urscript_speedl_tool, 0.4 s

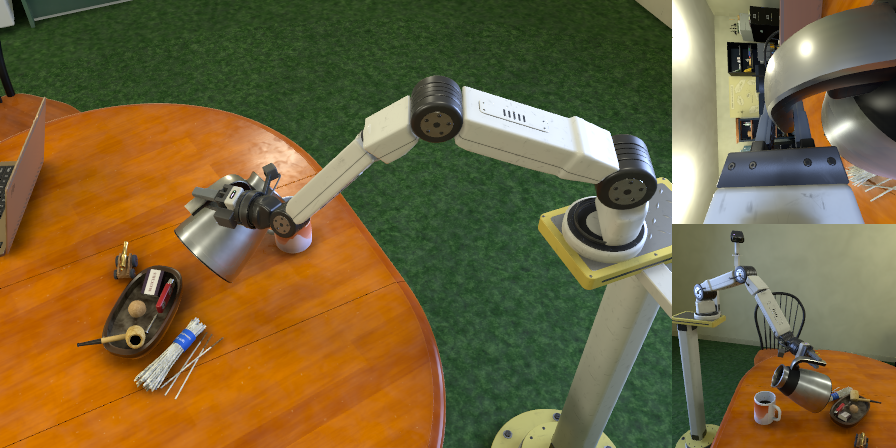R -283 976 1000, -89 13 44, 20 97 12, 19. Camera 1220, -3 73 69, 100 4 0

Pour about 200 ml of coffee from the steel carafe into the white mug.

speedl(in_tool([-0.027, -0.027, -0.138, -0.05, -0.41, -0.37]), a=5)
rq_move(255)
